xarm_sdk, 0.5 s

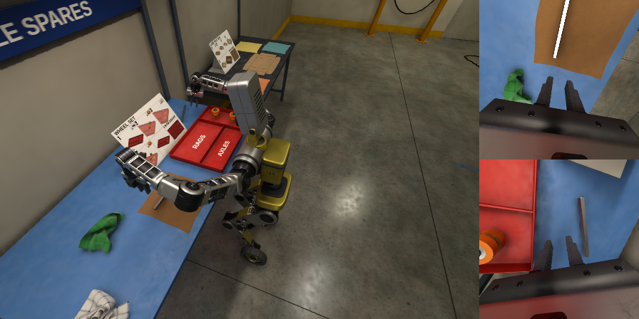R 617 -376 107, 21 9 -97, 90 37 22, 26. L 419 405 203, 0 0 -100, -100 0 0, 25. Base. Camera -164 777 1005, 24 -63 -74, -94 -35 0
right.set_servo_cartesian([617.3, -375.7, 106.5, 167.1, 0.0, 112.6])
right.set_gripper_position(204)
left.set_servo_cartesian([418.9, 404.7, 202.9, 179.9, -0.2, -89.8])
left.set_gripper_position(190)
base.move(0.0, 0.0, 0.0)

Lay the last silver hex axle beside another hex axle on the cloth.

right.set_servo_cartesian([617.5, -375.8, 106.2, 167.1, 0.0, 112.6])
left.set_servo_cartesian([419.2, 404.7, 202.5, 179.8, -0.2, -89.8])
base.move(16.2, 0.0, 0.0)
